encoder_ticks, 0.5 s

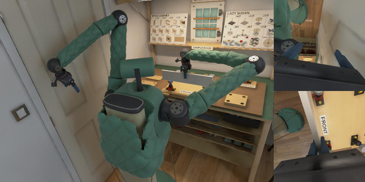R joints 116 41 -100 121 -71 87 -12, 617 -96 216, 1 0 -100, 100 -2 1, 12. L joints 157 -3 24 135 20 84 13, -120 424 427, 32 12 -94, 6 99 15, 110. Torso joints 575. Base. Camera -765 -585 991, 69 51 -51, 52 -84 -14
3365,2519,907,3419,1244,3032,1910,12,3838,2011,2322,3579,2277,3000,2193,110,575,0,0,2048

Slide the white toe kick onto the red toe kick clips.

3319,2523,871,3464,1180,2983,1943,0,3838,2011,2322,3580,2277,2998,2192,110,576,0,0,2048
